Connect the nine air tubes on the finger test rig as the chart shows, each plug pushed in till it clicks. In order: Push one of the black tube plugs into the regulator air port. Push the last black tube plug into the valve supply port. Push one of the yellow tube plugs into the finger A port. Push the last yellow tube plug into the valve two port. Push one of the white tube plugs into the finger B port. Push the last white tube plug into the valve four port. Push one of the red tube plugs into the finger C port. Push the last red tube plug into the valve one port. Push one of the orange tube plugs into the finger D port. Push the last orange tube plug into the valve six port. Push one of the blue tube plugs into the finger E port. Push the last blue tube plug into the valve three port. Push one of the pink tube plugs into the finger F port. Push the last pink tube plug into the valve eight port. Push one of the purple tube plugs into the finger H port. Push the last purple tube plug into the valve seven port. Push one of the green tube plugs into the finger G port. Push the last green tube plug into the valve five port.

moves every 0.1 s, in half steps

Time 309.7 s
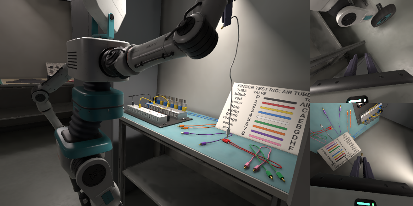C512 R571460448535561571475432569012e526485371 L387678551551585513416552484030e344553509

hold
hold
hold
hold
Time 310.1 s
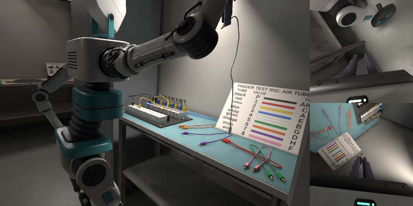C512 R571460448535561571475432569012e526485371 L387678551551585513416552484030e344553509

hold
hold
hold
R470506520496496502500
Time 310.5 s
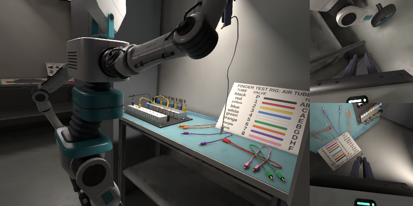C512 R571460448535561571475432569012e526485371 L387678551551585513416552484030e344553509

R440512541494490505500
R431514546493486505500
R434514542494486505500
R440518537494486505500
